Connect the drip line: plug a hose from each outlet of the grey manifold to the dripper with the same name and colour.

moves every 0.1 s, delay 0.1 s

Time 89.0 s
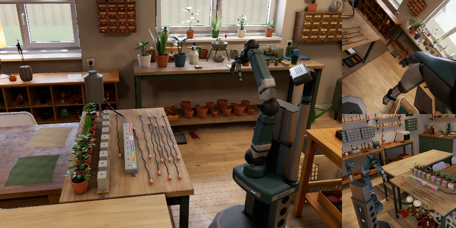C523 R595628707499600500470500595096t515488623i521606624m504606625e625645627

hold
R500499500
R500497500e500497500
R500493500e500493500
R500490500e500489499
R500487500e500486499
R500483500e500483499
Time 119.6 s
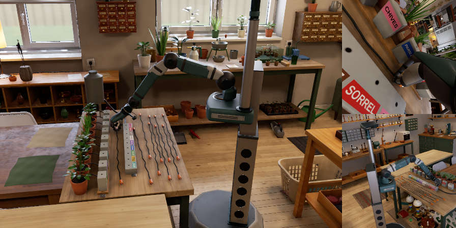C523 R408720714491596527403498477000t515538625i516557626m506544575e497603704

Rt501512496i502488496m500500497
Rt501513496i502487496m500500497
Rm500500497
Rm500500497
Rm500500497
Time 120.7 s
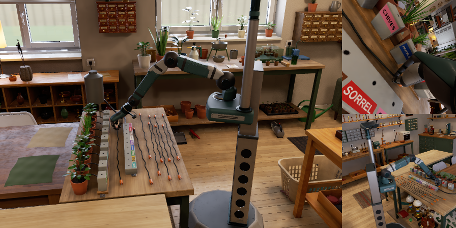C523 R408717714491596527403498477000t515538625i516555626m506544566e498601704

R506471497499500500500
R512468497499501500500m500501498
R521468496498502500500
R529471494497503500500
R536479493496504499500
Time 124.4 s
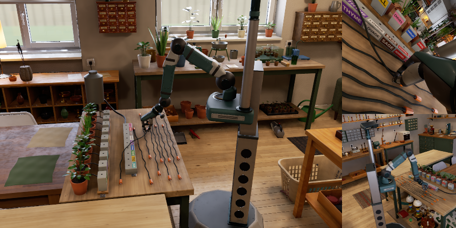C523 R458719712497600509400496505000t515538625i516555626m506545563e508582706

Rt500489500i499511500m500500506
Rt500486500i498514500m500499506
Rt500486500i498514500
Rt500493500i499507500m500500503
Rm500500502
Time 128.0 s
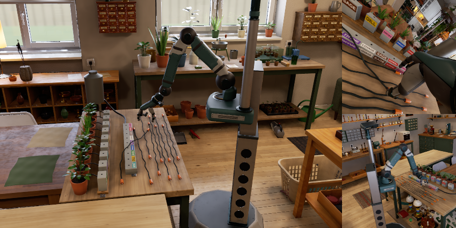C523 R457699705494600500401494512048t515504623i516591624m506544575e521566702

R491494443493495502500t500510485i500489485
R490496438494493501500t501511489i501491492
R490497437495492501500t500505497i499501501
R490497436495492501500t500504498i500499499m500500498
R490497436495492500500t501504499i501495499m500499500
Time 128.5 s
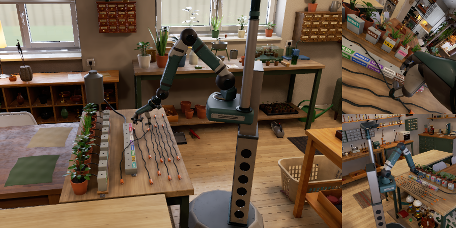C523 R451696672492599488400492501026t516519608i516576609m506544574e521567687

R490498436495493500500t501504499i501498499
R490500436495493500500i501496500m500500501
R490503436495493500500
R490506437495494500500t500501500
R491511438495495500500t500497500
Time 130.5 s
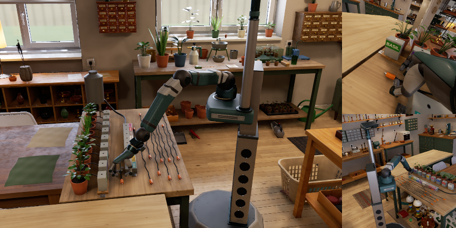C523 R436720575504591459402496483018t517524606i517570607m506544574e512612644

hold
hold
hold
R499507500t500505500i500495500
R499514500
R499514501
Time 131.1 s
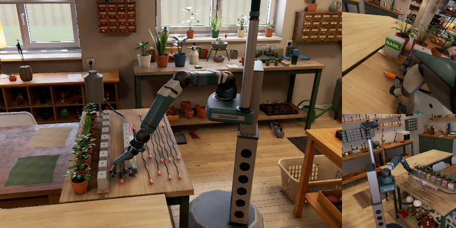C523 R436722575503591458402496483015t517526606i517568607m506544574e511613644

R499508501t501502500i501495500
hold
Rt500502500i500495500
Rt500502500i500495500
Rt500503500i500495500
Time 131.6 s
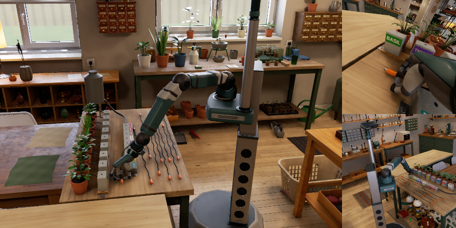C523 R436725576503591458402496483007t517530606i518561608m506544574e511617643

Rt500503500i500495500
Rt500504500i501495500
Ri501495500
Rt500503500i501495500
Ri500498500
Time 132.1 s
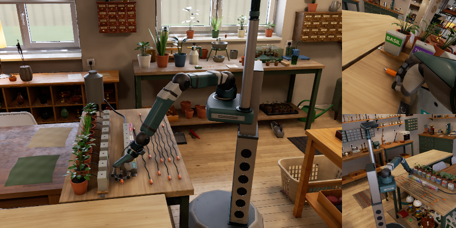C523 R436725576503591458402496483000t518535607i519554608m506544574e511617643

Rt501505497i501494496m500500499
Rt501512493i502488492m500500497
Rt502517490i503484489
R500499500m500500497
R501495500501497502500i503485490m500500497
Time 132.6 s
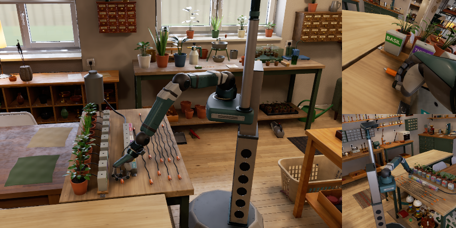C523 R436725576503591458402496483000t518536606i520552607m506544571e511617643

R501490501503494505500m500500497
R501483502505491509500m500500497
R501477503507488512500t502517490m500500497
R502472504509486515500
R503470505511484517500i503485489m500500497
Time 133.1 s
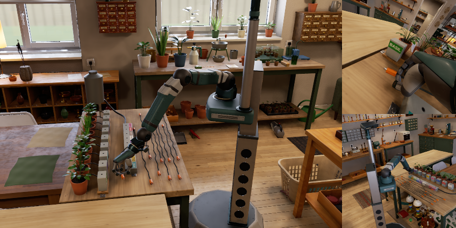C523 R436716577493594468408481465000t518536606i519552607m506544566e512608644

R504470506512483519500
R504473507513483520500
R504476508514484520500i503484489m500501498
R504479509514484521500
R504482509514485521500
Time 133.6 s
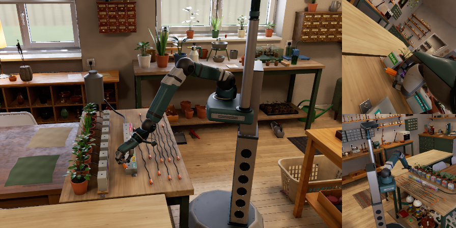C523 R437703581469593483431465437000t518537606i519552608m506544563e516597646

R505485510514486521500
R504488511515487522500
R504491512515487522500
R504495512516488522500
R504498512516489522500
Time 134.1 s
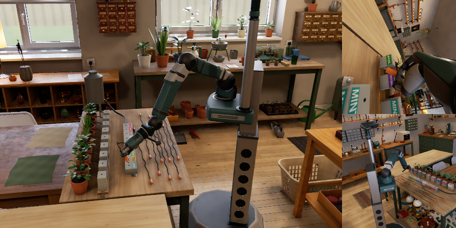C523 R438695587436577494465464414000t518537606i519552608m506545563e518591648

R504500512515491522500
R503502512514492521500
R502505511513493519500
R502507510512495516500
R502508509510496514500
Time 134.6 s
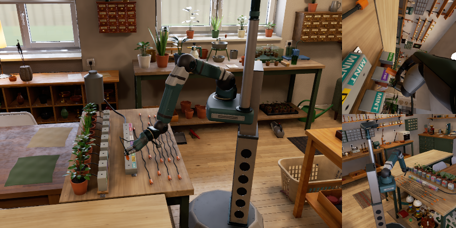C523 R439696594412547499491481402000t518537606i519552608m506545563e517594647

R502511508509497513500
R501512506508497511500
R501513504507498509500
R501511503505498507500
R501510503503499505500
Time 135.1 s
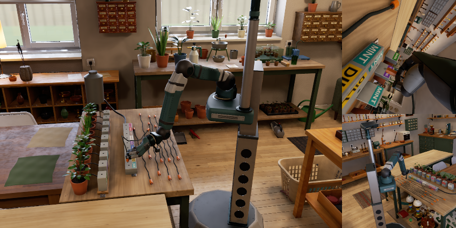C523 R439701596405530500498493400000t518537606i519552608m506545563e515600646

R500506502502500503500
hold
R500499500500500500500
hold
hold
hold
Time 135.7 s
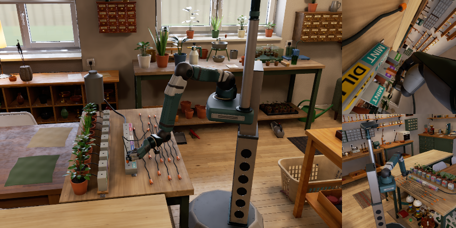C523 R439702597404527500499495400000t518537606i519552608m506545563e514603645

R501501499500500499500
R502502499501500498500
R503502499501500497500
R503503499501500497500
R501502500
R500502500
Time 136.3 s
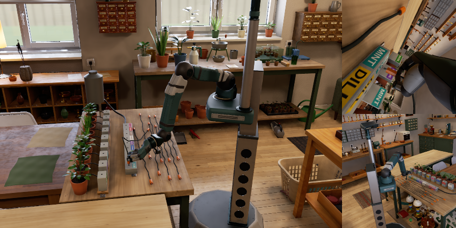C523 R440704596405531500499497400000t518537606i519552608m506545563e514602645

R500503500
R500503500
R500504500
R500505501
hold
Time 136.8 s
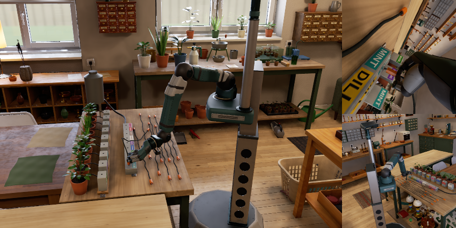C523 R440705596405530500499497400000t517537606i519552608m506545563e514603645

hold
R501503500
hold
Rt502516491i503485490
R501506502t502515492i503486491
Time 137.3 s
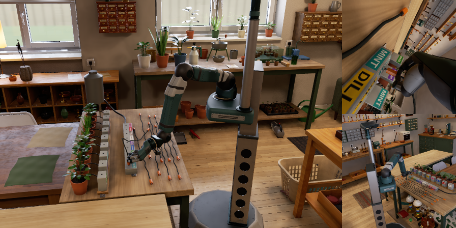C523 R440705596405530500499497400000t517537606i519552608m506545563e514604645

R501509503t502514493i503487492
R501510503t502513493
R501511502i503488492
R501513502t503512493
R501513502t502512494
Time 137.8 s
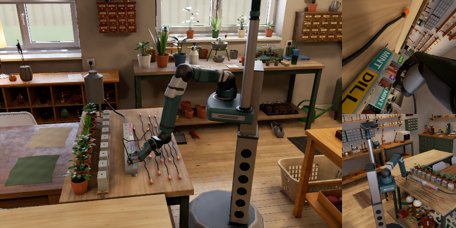C523 R441707597405530500499496400000t517537606i519552608m506545563e513605644

R501511502i502488493
hold
hold
R500504501t502509495i501491494m500500501
R501497501t501501499i500501497m500499505
R505495500t500492500i497513499m500498508
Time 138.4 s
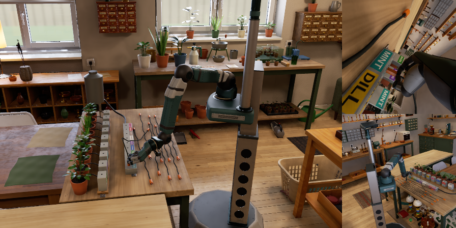C523 R440707597405531500499496400000t518536606i521553608m506545563e514604645

R512494500500499500500t499488500i496517499m500500506
R519490501500498501500t499488501i497515501m500500506
R520488502500498500500m500500505
R513483508498501494500t500498500i499502500
R506479517495505488500
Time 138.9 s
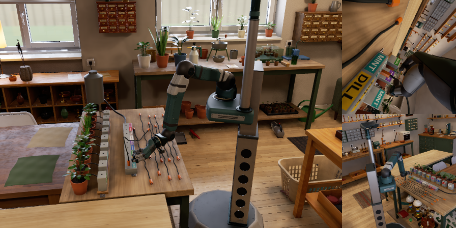C523 R447703597405531498501497400018t517524607i517570608m506543573e516600644

R502481534493510483500
R502487548492514480500
R502491556491517478500
R503492561490519478500
R503494565490521480500
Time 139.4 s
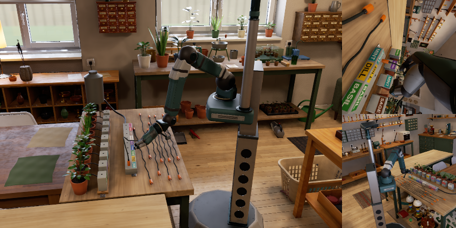C523 R450696616419558509480487403018t517524606i517570607m506543574e519582656

R502496566490522482500
R502497567491522485500
R502498568492522487500
R502499569493522488500
R502499570493523489500
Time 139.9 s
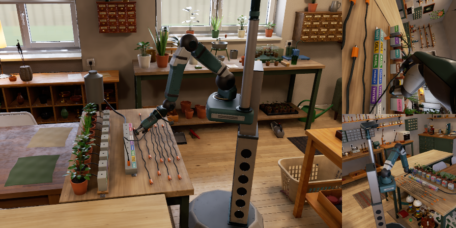C523 R453695649447582522441483421018t517524606i517570607m506543574e521570673

R503501569492523490500
R503503569492524491500
R503508570492524492500
R502513568493524493500
R502519564493522494500
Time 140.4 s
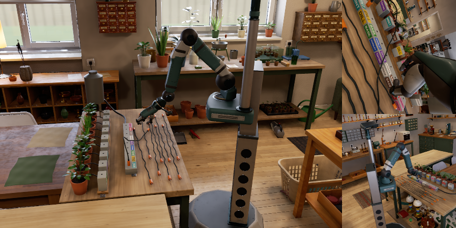C523 R456696684473593525412487455018t517524606i517570607m506543574e522566690

R503523558494520494500
R503528547494517495500
R501531536494514496500
R501532523495510497500
R500529513496507498500
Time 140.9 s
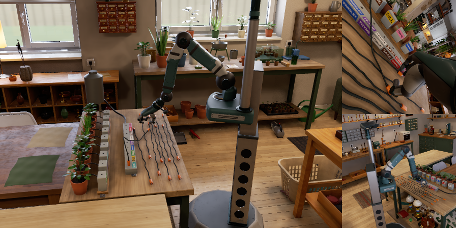C523 R458709709491598519401493489018t517524606i517570607m506543574e514574703

R500523507497505498500
R500516504
R501508502
R500503501500500500500
hold
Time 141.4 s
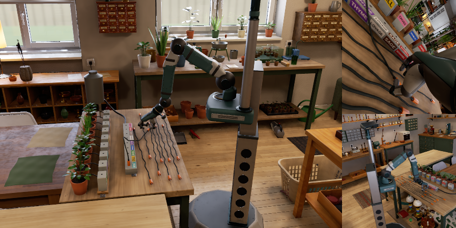C523 R458720713495599516400496497018t517524606i517570607m506543574e508582706

hold
R500507500501499500500t500505500i500495500
R500514500502497501500
R500513500i500495500
R501508500501499500500i501495500
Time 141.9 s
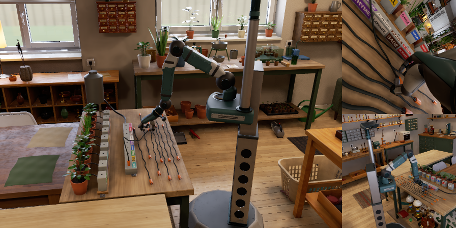C523 R458724713495598517400495494012t517528606i517566608m506543574e506585706

Ri500495500
Rt501502500i501495500
Rt501503500i501495500
Rt500504500i500495500
Rt500504500i500495500
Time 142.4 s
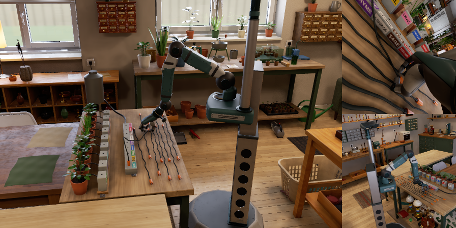C523 R458724713494598518400495494006t518531606i518561608m506543574e505587707

Ri501495500
Rt500503500i500499500
Rt500503500i500501500
Rt500501500
Rt501502498i501496498m500500499
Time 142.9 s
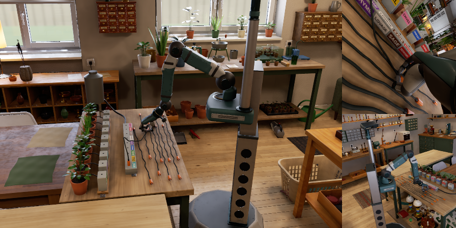C523 R458724713494598518400495494001t518535607i518559607m506543574e505587707

Rt500503500i500496501m500501500
Rt500503500i500496501
Rt500503501i500501501
Rt500499500i500499500
R501502500t501506496i502492496m500500498
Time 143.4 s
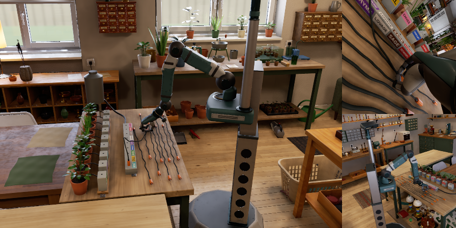C523 R458724713494598518400495494000t518538607i519557608m506544574e505587707

Rt500502497i501495498m500500497
Rt500502499m500500497
Rt500502499i500496499m500500498
Rt500503499m500500498
R501501500t500504498i500495498
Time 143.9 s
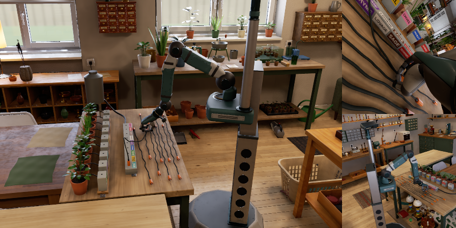C523 R458724713494598518400495494000t518538606i519555607m506544571e505587707

R501495499498503501500t501505498i501494498m500500498
R500488498496505503500t501506497i501494497
R499477497493508506500t501507497i502493497
R499468496490511509500t501508496i502493496m500500499
R498460492487514512500i501492496
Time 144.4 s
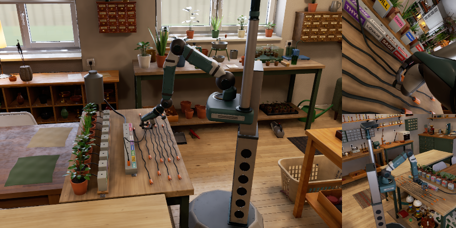C523 R457717711489599511401489504000t518538606i520554608m507544569e508583706

R495455487484514513500
R489457475482512513500t501509495i501491494m500500499
R484463464482508513500
R479472454483503511500t501510495i501490494m500500498
R476479449484500510500t501510495i499490494
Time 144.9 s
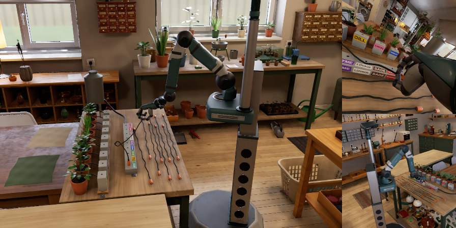C523 R451696698467593486408472529000t519539605i523554608m507544567e517571700

R476483447485499509500t500511494
R476484447484498508500t500512493i497490493m500500499
R476484447483498507500t502512493i501487492
R476485446483498506500t502513493i502486491m500500499
R475488446482498506500t503514492
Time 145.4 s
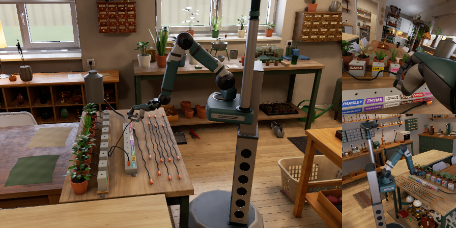C523 R438686670456580460412469536000t517539606i519554609m507544566e516571689

R475491446482498506500i503485490m500500499
R475496445481498505500t503515491
R475499445481498504500i503484489m500501499
R474501445481498503500t503516490
R474502446481498503500i503484488m500500499
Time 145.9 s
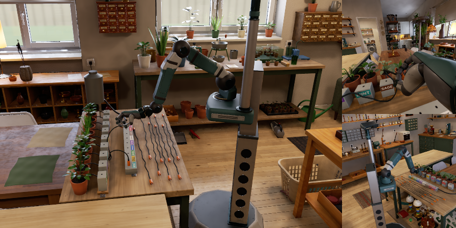C523 R425683640452558435413475543000t517539606i519554609m507545564e511580676

R476503450482498503500m500500499
R478503453483498502500
R480503458484498501500
R482504462485498501500
R484508469486499501500
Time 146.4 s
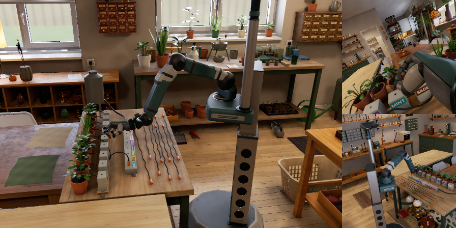C523 R412683612454531417411488545000t517539606i519554609m507545563e505599663

R487511475486499500500
R491514484488500500500
R495514491490500500500
R498513496492500500500t503515491i503485489m500500499
R499510499494500500500t502511494i502488493
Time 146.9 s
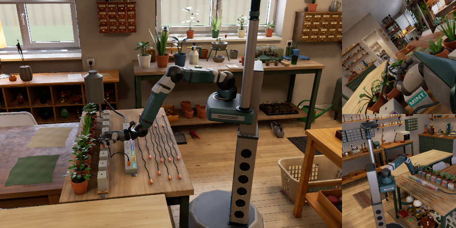C523 R408688604455515412411497545000t517539606i519554609m507545563e503611659

R499506500496500500500t502508496i501492495
hold
hold
hold
hold
R500500500498500501500
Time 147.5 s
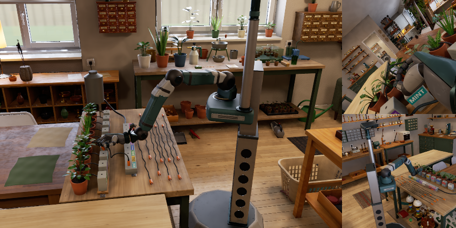C523 R408691604454510412411499546000t516539606i519554609m507545562e502615658

R500500499495500501500
R500501498493500502500
R500501497491500502500
R500501497491500503500
R501501498492499503500
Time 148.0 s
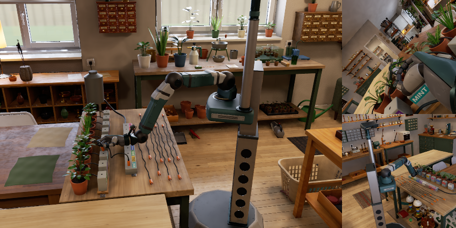C523 R408690603455499411411502545000t516539606i519554609m507545562e502619658

R501501498493499502500
R500501499494500501500
hold
R500500500499500500500
hold
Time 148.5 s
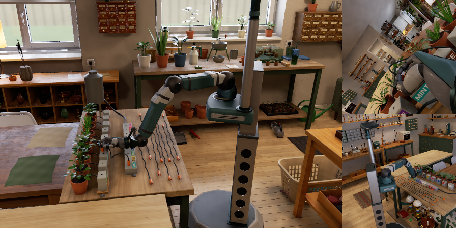C523 R408690602455489411411504545000t516539606i519554609m507545562e501625657

hold
R500501500499500501500
R501502500
R501504500
R500504500500500501500
R500505500
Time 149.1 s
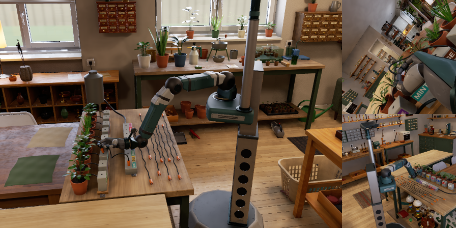C523 R408691602456488411410503544000t516539606i519554609m507545562e501626657

R500505501
Ri502491494
Rt502511494i502489493
Rt503512493i503487491
Rt503514492i503486490
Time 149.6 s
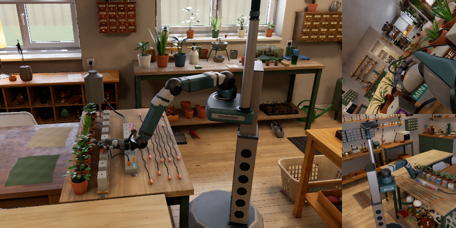C523 R408692602456488411410503544000t517539606i520554609m507545562e501628657

Rt503516491i502485489
R501503501501500499500
R501503502503500498500t503514492i503486490
R501503503505500497500
R501503504506501496500t503513493i503487491
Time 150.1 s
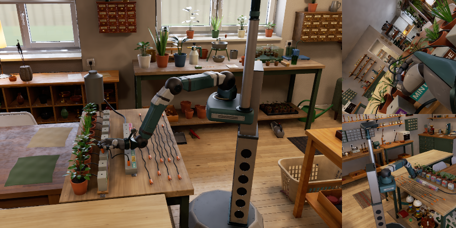C523 R408692602455491411411503545000t517539606i519554609m507545562e501627657

R501503505508501495500
R502504505509501495500t502512493
R503505505508500495500t503512493i503488492
R503506504506500496500
R502508503504500497500
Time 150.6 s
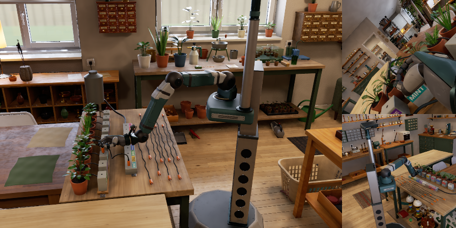C523 R408692604454505411411503546000t516539607i519553609m507545562e502619658

R501510502
R501511502
R502514502
R502515502
R502517502501500498500
